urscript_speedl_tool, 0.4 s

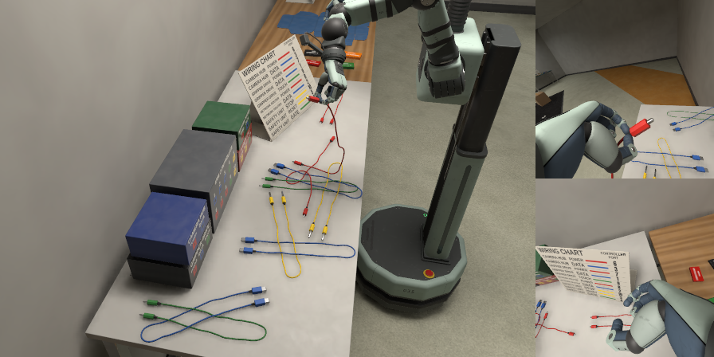R 260 719 1853, -8 53 -84, -56 68 48, 14, tips 14 20 91, 14 58 92, 5 37 62, -8 34 56. L 133 630 1048, -46 85 -27, -49 1 87, 0, tips 13 -31 91, 17 -43 92, 5 -37 52, -8 -36 47. Base. Camera 1867, -1 65 76, 100 1 0

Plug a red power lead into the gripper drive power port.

speedl(in_tool([0.001, 0.000, 0.001, 0.00, 0.00, 0.00]), a=5) # right
rq_move(210) # right
set_thumb([0.000, 0.000, 0.000]) # right
set_index([0.000, 0.000, 0.000]) # right
set_middle([0.000, 0.000, 0.000]) # right
set_ring([0.000, 0.000, 0.000]) # right
speedl(in_tool([0.082, -0.037, -0.095, 0.00, 0.00, 0.00]), a=5) # left
rq_move(254) # left
set_thumb([0.000, 0.000, 0.000]) # left
set_index([0.000, 0.000, 0.000]) # left
set_middle([0.000, 0.000, 0.003]) # left
set_ring([0.000, 0.000, 0.003]) # left
set_base([0.000, 0.000, 0.000])
